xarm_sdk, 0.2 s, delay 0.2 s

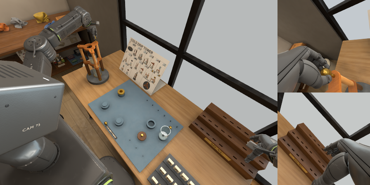R 519 -441 335, 0 0 -100, 100 0 0, 81, tips 13 -10 103, 18 89 104, 3 90 105, -11 90 102, -24 88 86. L 602 590 343, 0 0 -100, -73 -68 1, 12, tips 12 -27 104, 20 -50 105, 5 -52 105, -9 -36 47, -18 -35 43. Base. Camera 141 -205 820, 48 39 -78, 66 -75 3
right.set_servo_cartesian([519.3, -441.4, 334.9, -179.9, 0.1, 90.0])
right.set_gripper_position(850)
right.move_thumb(12.6, -10.4, 103.3)
right.move_index(17.7, 89.0, 104.3)
right.move_middle(3.3, 89.6, 105.3)
right.move_ring(-10.5, 89.9, 102.2)
right.move_little(-23.7, 87.8, 85.8)
left.set_servo_cartesian([601.5, 590.4, 343.4, 179.7, 0.1, -47.2])
left.set_gripper_position(126)
left.move_thumb(12.2, -26.8, 104.0)
left.move_index(20.0, -50.5, 104.7)
left.move_middle(4.6, -52.2, 104.9)
left.move_ring(-8.9, -35.6, 46.6)
left.move_little(-18.4, -35.1, 42.5)
base.move(0.0, 0.0, 0.0)

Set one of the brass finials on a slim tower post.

right.set_servo_cartesian([518.9, -441.6, 335.1, -179.8, 0.0, 90.0])
left.set_servo_cartesian([602.8, 591.6, 341.5, 180.2, 0.4, -46.9])
left.set_gripper_position(0)
left.move_thumb(13.1, -38.1, 100.7)
left.move_index(18.9, -44.9, 102.8)
left.move_middle(4.4, -46.5, 102.0)
left.move_ring(-9.1, -35.9, 46.4)
left.move_little(-17.8, -34.3, 43.2)
base.move(0.0, -0.2, 0.0)
